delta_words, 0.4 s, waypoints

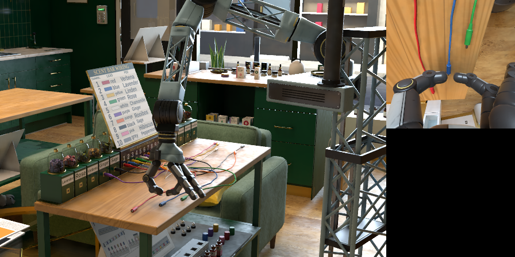R -85 654 1880, -3 98 -20, 89 -6 -45, 12, tips 0 -19 157, 30 123 158, 0 16 158, -30 124 158. Base. Camera 1569, 0 22 98, 100 -2 0

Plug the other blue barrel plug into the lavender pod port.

R left 1 down 35 away 1 tipaway 0 close 1t500501501i500502499m500500502r500501499 B500500500
